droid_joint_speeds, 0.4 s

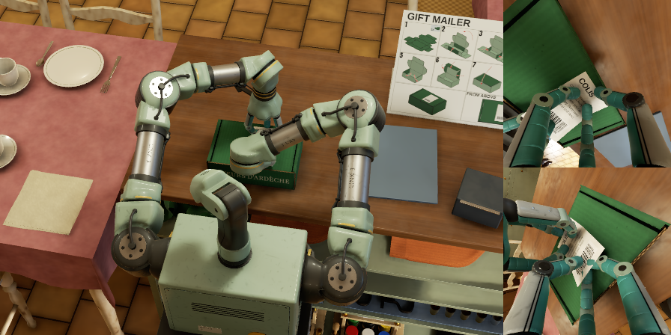R joints 113 4 -109 122 -149 102 91, 481 31 99, 67 -1 -74, -74 0 -67, 8, tips 0 -16 145, 9 3 145, -9 5 145. L joints 111 10 -112 75 -94 92 31, 564 30 92, 4 0 -100, 100 -1 4, 24, tips 0 21 147, 17 -11 146, -17 -10 146. Torso joints 292. Base. Camera -684 -191 1555, 60 13 -79, 18 -98 -3

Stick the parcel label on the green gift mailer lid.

[0.01, 0.01, 0.01, 0.00, 0.01, 0.00, -0.01, 0.79, 0.000, -0.001, 0.000, 0.013, 0.009, 0.001, 0.000, 0.000, 0.003, 0.00, -0.01, 0.00, -0.01, 0.00, 0.00, 0.00, 0.81, 0.000, 0.000, 0.000, 0.000, 0.000, 0.000, 0.000, 0.000, 0.000, 0.000, 0.000, 0.000, 0.000]
